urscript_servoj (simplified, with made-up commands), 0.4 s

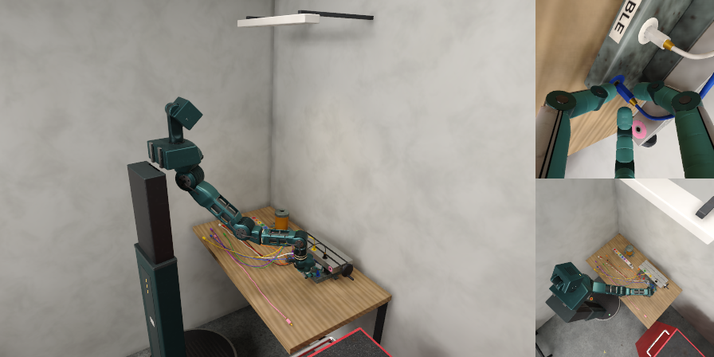R joints 53 42 52 3 -91 -46, 502 -432 912, 70 -9 -71, 71 -8 70, 23, tips 0 -19 153, 17 10 153, -17 10 153. Torso joints 734. Base. Camera -559 -1320 1940, 59 71 -37, 77 -64 2
servoj([0.9293, 0.7404, 0.9082, 0.0559, -1.5878, -0.8032])
rq_move(215)
set_thumb([0.000, -0.019, 0.153])
set_index([0.017, 0.010, 0.153])
set_middle([-0.017, 0.010, 0.153])
set_torso([0.734])
set_base([0.000, 0.000, 0.0000])

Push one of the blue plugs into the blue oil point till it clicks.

servoj([0.9309, 0.7430, 0.9228, 0.0657, -1.6075, -0.7973])
rq_move(219)
